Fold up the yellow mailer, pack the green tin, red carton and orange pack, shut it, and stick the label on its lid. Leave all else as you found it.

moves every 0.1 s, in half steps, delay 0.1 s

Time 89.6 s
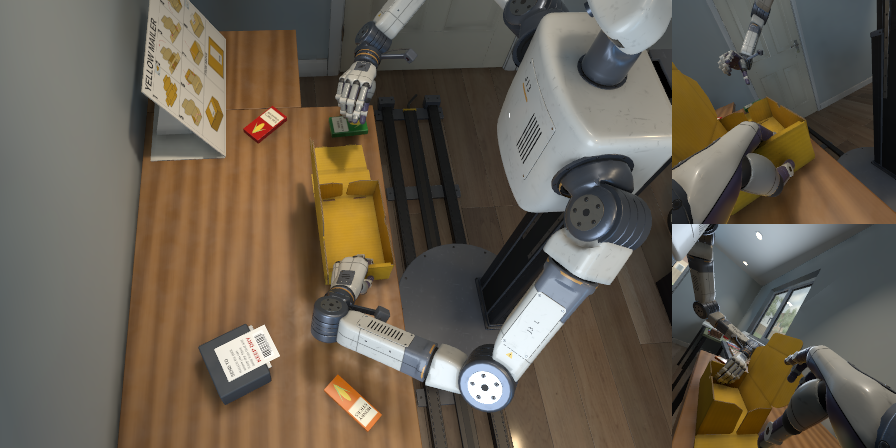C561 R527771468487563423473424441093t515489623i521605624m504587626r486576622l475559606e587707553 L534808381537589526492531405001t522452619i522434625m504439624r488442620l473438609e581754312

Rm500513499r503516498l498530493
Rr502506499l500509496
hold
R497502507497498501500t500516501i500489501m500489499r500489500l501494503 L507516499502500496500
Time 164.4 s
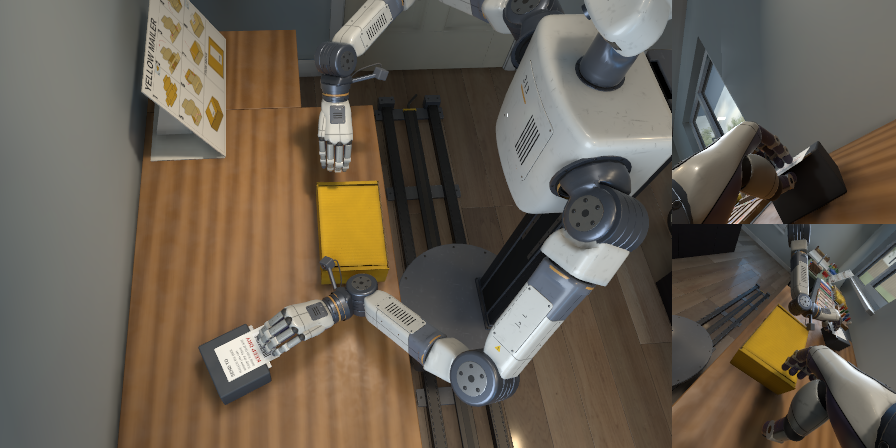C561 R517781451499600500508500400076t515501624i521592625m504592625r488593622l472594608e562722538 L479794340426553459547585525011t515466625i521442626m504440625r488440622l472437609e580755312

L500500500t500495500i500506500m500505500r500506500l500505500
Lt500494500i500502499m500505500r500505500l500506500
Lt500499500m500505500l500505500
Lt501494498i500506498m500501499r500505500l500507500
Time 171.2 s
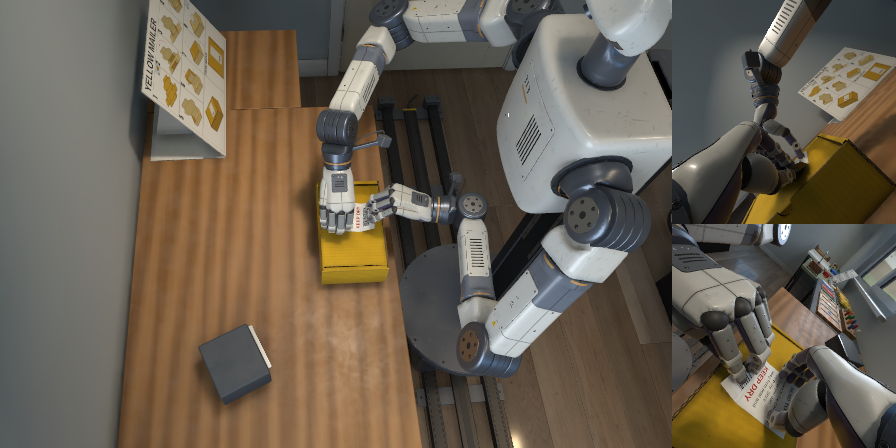C561 R519791413500600499508499400046t515515624i521575625m504576625r488577622l472580609e546738511 L536788417425566501565574481000t515463625i521450626m505448624r488451621l472450609e587767328

L513484505500510494500t501514498i500481500m500486501r500485501l500481500
Ri500506501 L531488504500522489500t501513497i500486499m500488501r500489500
L548492504500532483500t501511498i499493499r500490500e494472452
L551496486499536482500t501504499i500499499l500496500
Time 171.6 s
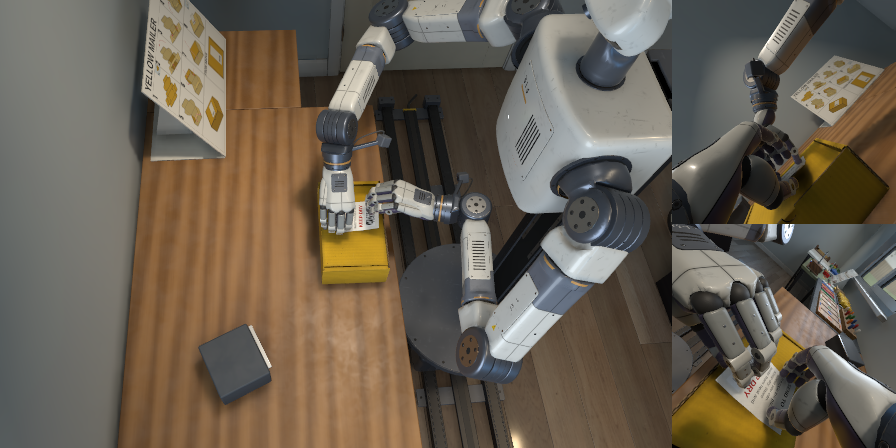C561 R519791413500600499507499400045t517518624i520579626m504577625r488577622l472580609e546738512 L540786418430571508567570473030t515477623i521431626m505433625r488436621l472432609e586765325

Ri501501500 L540500456500536489500t500497501
Rt497501500 L527502418500528496500t500495501m499500500
R499518502t497500500i501500500 L518502386501516498500
L512500369504502500500e553400385
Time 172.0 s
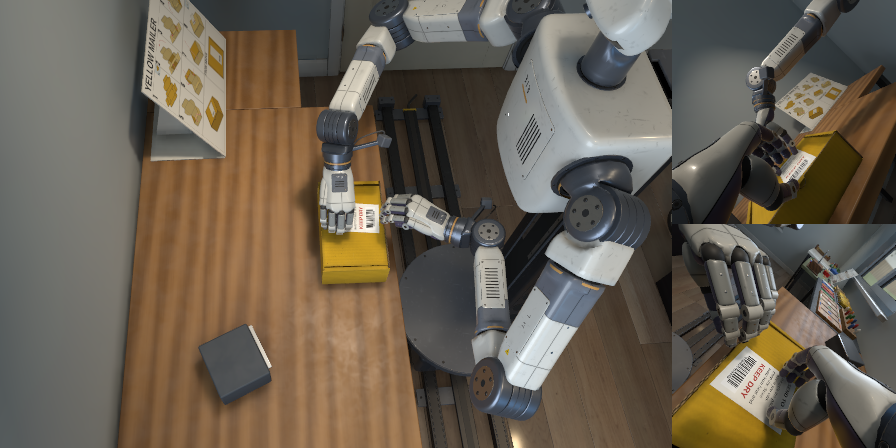C561 R519791413500600500507500400045t516518624i521579626m504577625r488577622l472580609e546737511 L548785407438575522563565458030t515476624i521432625m504432625r488431621l472429610e587754306

Rt496500500 L507500367507492499500
Ri501500500m499501501 L501502364512482496500
L495502362515472495500
L493500389515474495500
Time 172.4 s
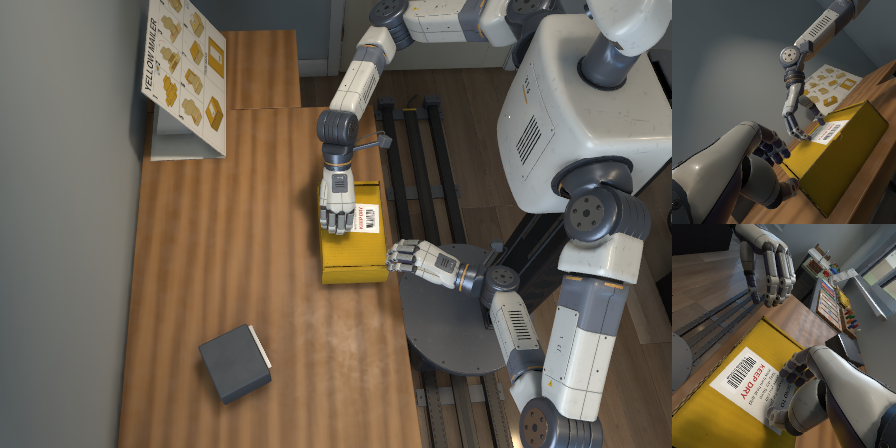C561 R519791412500600500507500400045t516517624i521578626m504576625r488577622l472580609e546738511 L550785379437575522567566468029t515475624i521432625m504432625r488431621l472429610e600734286

Rt496500500i500499500 L495500444
Rm500502501
Rt496501500
Ri500499500
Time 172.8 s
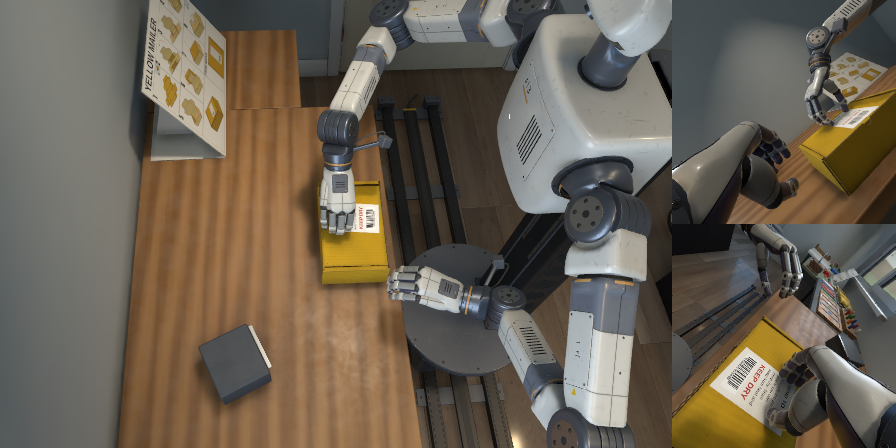C561 R519791412500600500507500400045t516517624i521578625m504576625r488577622l472580609e546738511 L550785368436574521571567477029t515475624i521432625m504432625r488431621l472429610e607725280

hold
Rt495500500m501503501
Ri500498500m501503502 L496502500
L494504500
hold
R498518506501500498500m500504502
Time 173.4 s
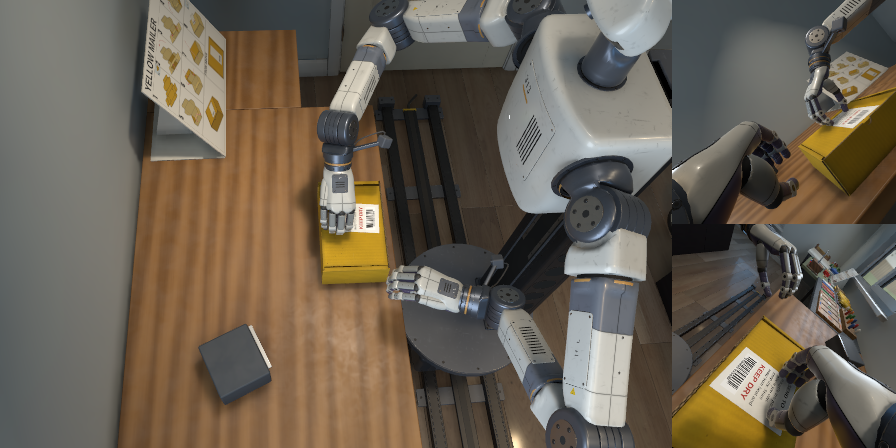C561 R519791412500600500507500400045t516517624i521577625m504576625r488577622l472580609e546738511 L549785368436574521571567477029t515475624i521432625m504432625r488431621l472429610e607725281

Ri499499500
Rt495500500
R498516506i500501500
R500500506
R505484504m500504501
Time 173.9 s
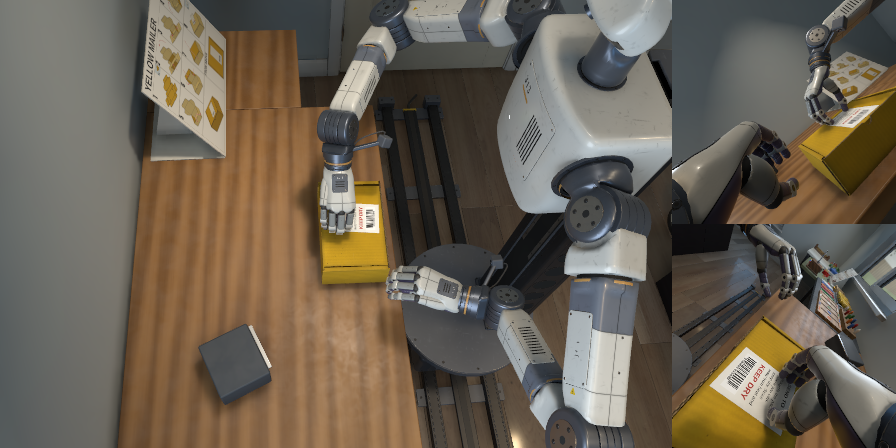C561 R519791413500600499507499400044t514518624i521576625m504577625r488577622l472580609e546738511 L549786368436574521571567477029t515475624i521432625m504432625r488431621l472429610e607725281

R532474502t501499500e502486516 L498500499
R559470502500502500500t504500500m500499499e508488523
R576480503m500497499
R575492502
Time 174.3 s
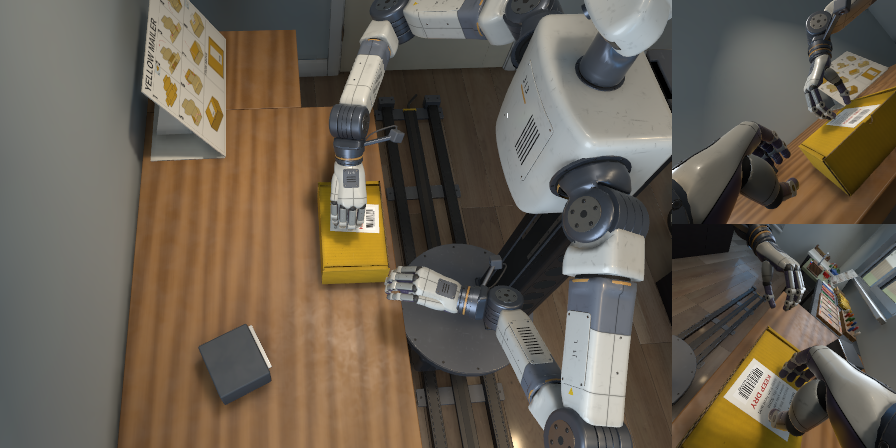C561 R527786413500600500506500400046t513517624i521577626m504579626r488577622l472580609e547736514 L549786368437574521571567477029t515475624i521432625m504432625r488431621l472429610e607725281

R556514501
R532532500
R515534500
R506524500
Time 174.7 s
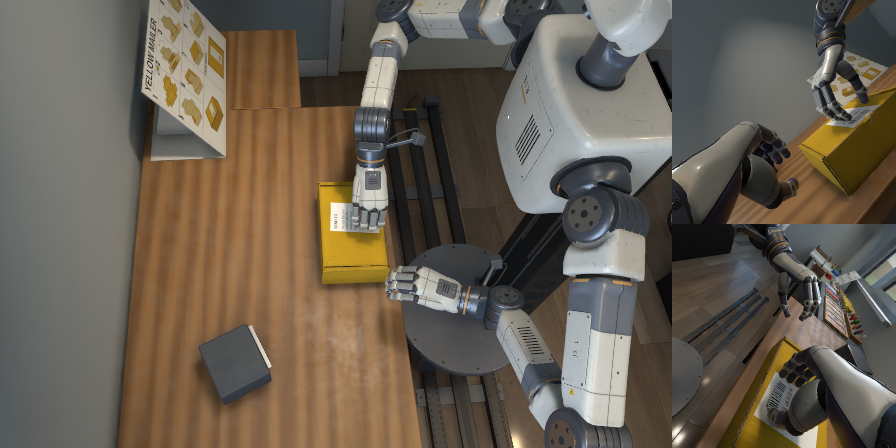C561 R537790413500600500506500400045t515517624i521577626m504577625r488577622l472580609e551738517 L549786368437575521571567477029t515475624i521432625m504432625r488431621l472429610e607725281

R503512499
R500502500
R500484500
R499464502
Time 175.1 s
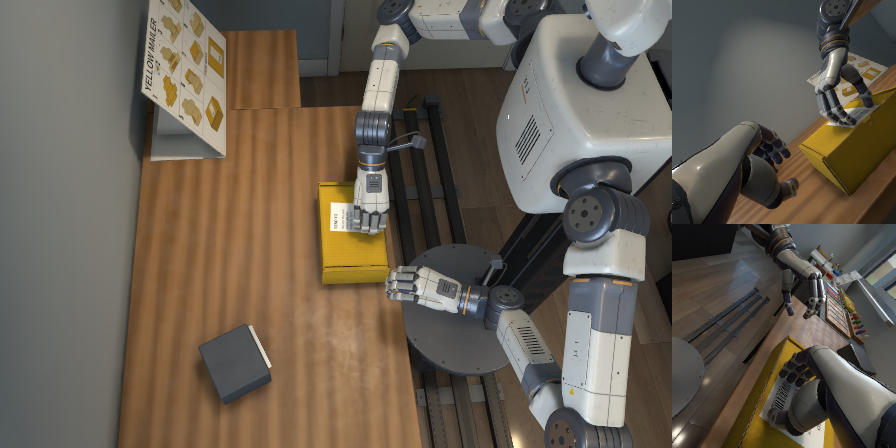C561 R538791413500600500506500400045t515517624i521577626m504577625r488577622l472580609e551739517 L549786368437574521571567477029t515475624i521432625m504432625r488431621l472429610e607725281

R497456507497502501500
R494462519497504501500
R487470549491510501500
R478478580484518502500
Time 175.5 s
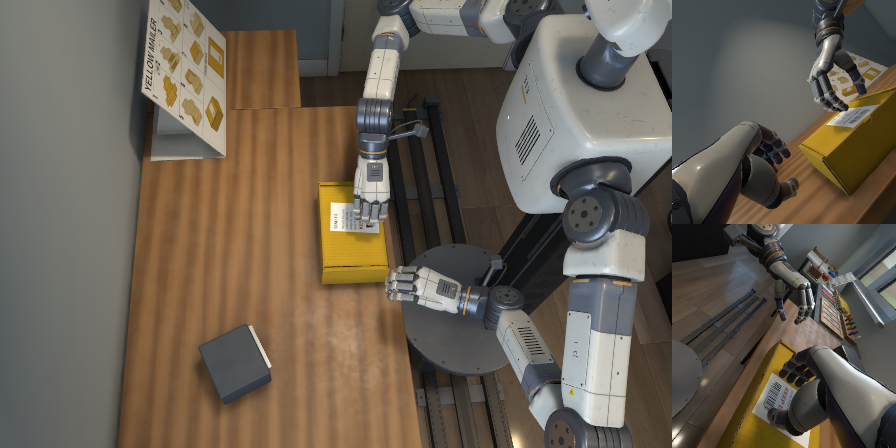C561 R537783416500600498504498400045t515517624i521577626m504577625r488577622l472580609e551736520 L549786368437574521571567477029t515475624i521432625m504432625r488431621l472429610e607725281

R469486619475526503500
R464490641471530503500
R464494637473530502500
R469498619478526502500
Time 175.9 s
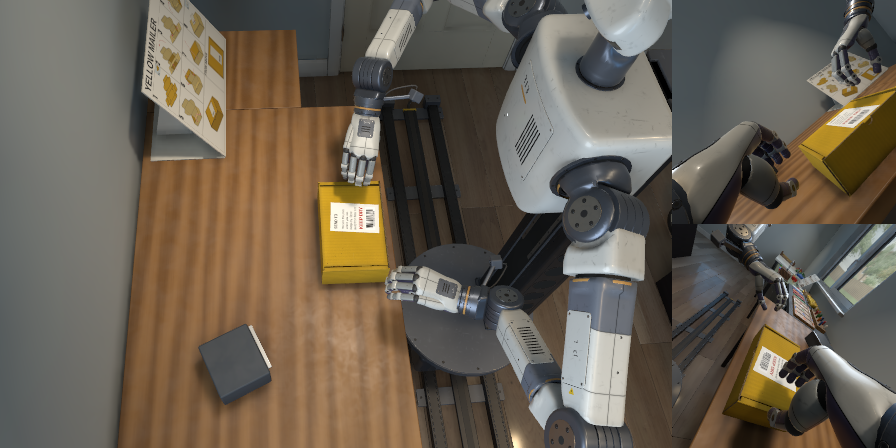C561 R530780440496598481486481403045t515517624i521577626m504577625r488577622l472580609e569725541 L549786368437574521571567477029t515475624i521432625m504432625r488431621l472429610e607725281

R470500606480524503500
R471502598481522503500
R481502563488514502500
hold
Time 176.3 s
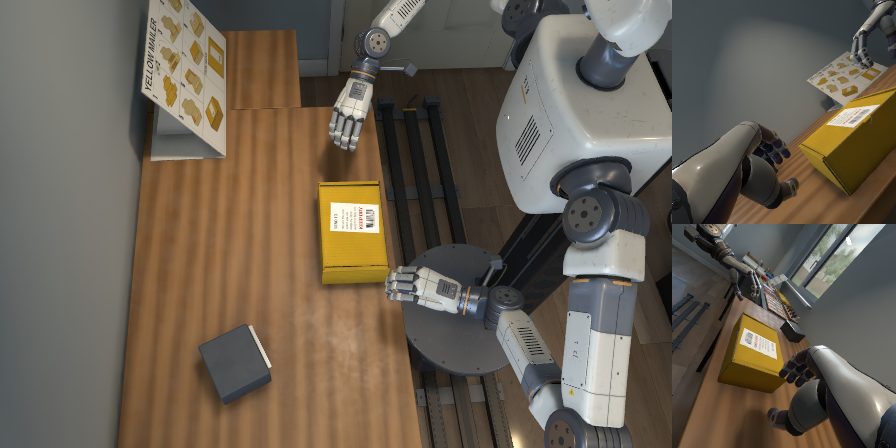C561 R524779461490594469471467410045t515517624i521577626m504577625r488577622l472580609e586713552 L549786368437574521571567477029t515475624i521432625m504432625r488431621l472429610e607725281

hold
R499500497500500500500
hold
R502500501
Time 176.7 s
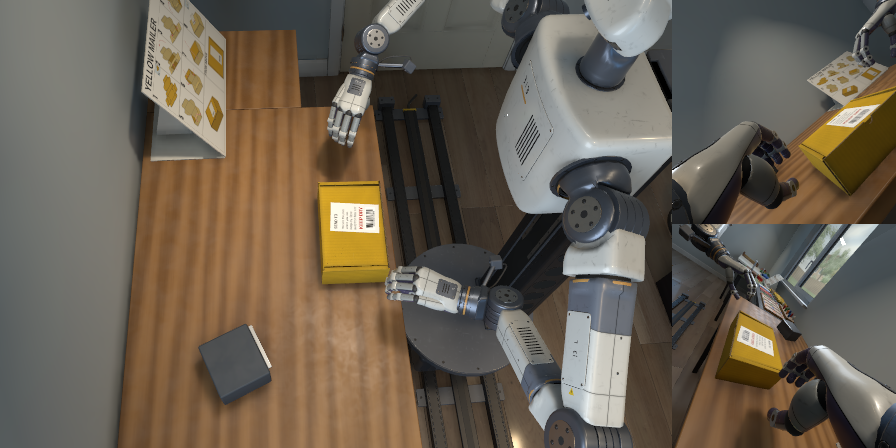C561 R524779462489594468470466411045t515517624i521577626m504577625r488577622l472580609e588711552 L549786368437575521571567477029t515475624i521432625m504432625r488431621l472429610e607725281

hold
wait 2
R501500498
R501500498
R501500498
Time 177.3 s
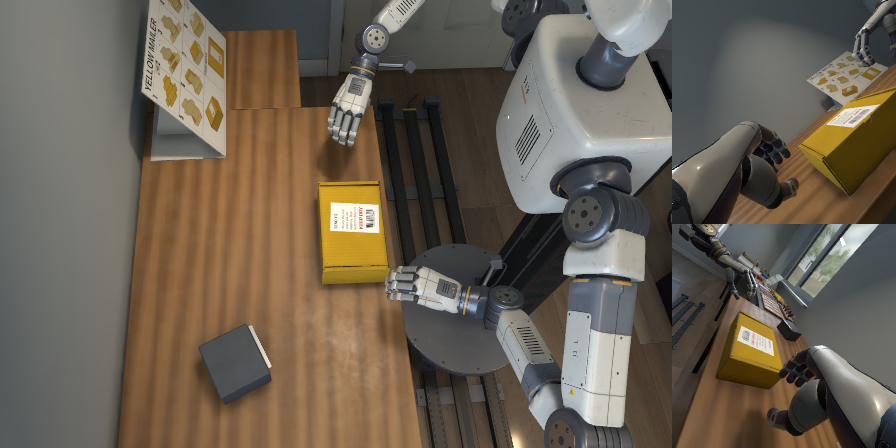C561 R524779462489594468470466411045t515517624i521577626m504577625r488577622l472580609e588711552 L549786368437575521571567477029t515475624i521432625m504432625r488431621l472429610e607725281

hold
hold
hold
hold
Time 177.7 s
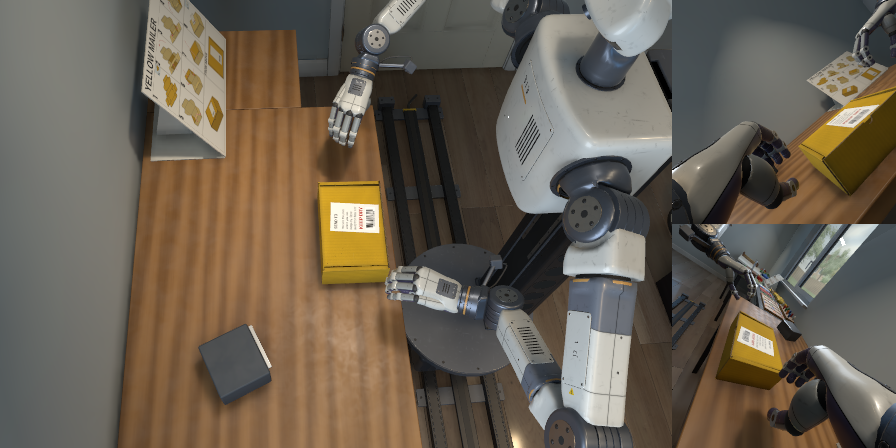C561 R524779462489594468470466411045t515517624i521577626m504577625r488577622l472580609e588711552 L549786368437575521571567477029t515475624i521432625m504432625r488431621l472429610e607725281

hold
hold
hold
hold
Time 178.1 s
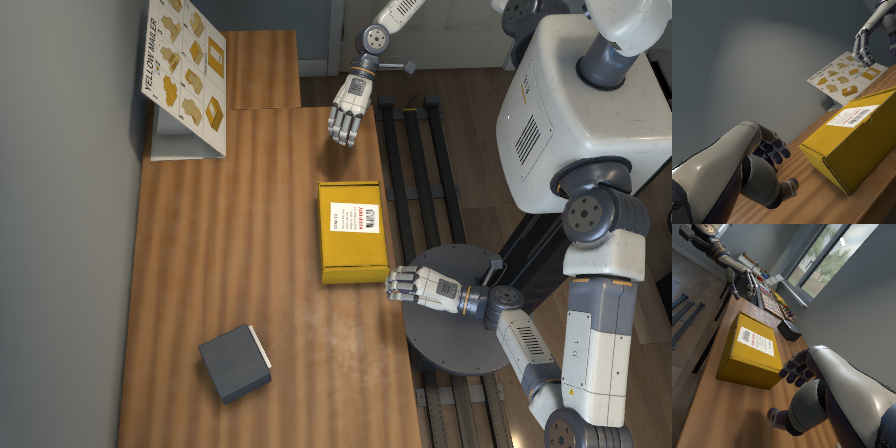C561 R524779462489594468470466411045t515517624i521577626m504577625r488577622l472580609e588711552 L549786368437574521571567477029t515475624i521432625m504432625r488431621l472429610e607725281

done
